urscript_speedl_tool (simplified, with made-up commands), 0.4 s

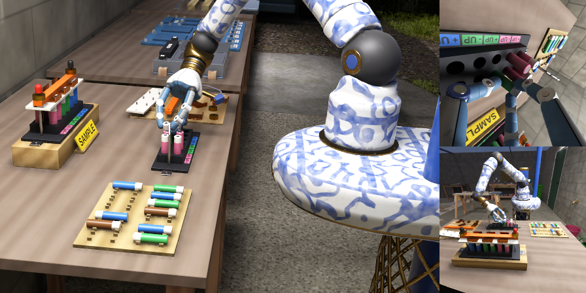R -94 483 1270, -28 63 -72, -29 -77 -57, 22, tips 0 -28 146, 13 4 150, -15 5 151. Base. Camera 557, 2 39 92, 100 -5 0

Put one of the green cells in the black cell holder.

speedl(in_tool([0.002, -0.010, -0.009, 0.32, -0.01, 0.01]), a=5)
rq_move(242)
set_thumb([0.000, 0.000, 0.000])
set_index([0.000, 0.000, 0.000])
set_middle([0.000, 0.000, 0.000])
set_base([0.000, 0.000, 0.000])
